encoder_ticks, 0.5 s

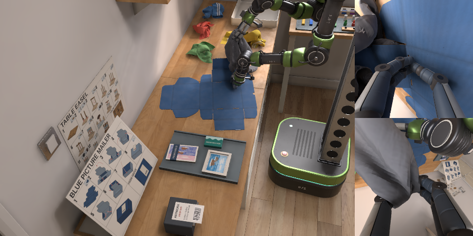R joints -41 7 112 -27 -93 -65, 502 116 286, 40 57 -72, -46 80 38, 0, tips 0 -10 146, 12 2 147, -12 1 147. L joints -1 -3 83 -6 -69 -68, 497 152 14, 36 -53 -77, -13 78 -61, 0, tips 0 -1 143, 12 -8 145, -12 -5 147. Torso joints 742. Base. Camera 118 1621 1221, 33 -64 -70, -92 -38 -10
1576,2131,3325,1740,995,1308,0,0,-10,146,12,2,147,-12,1,147,2037,2011,2989,1979,1267,1273,0,0,-1,143,12,-8,145,-12,-5,147,742,0,0,2048

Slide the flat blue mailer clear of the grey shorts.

1583,2109,3366,1742,980,1294,0,0,14,133,12,-16,137,-12,-18,136,2032,2013,2975,1971,1277,1282,0,0,0,143,12,-4,145,-12,1,145,742,0,0,2048
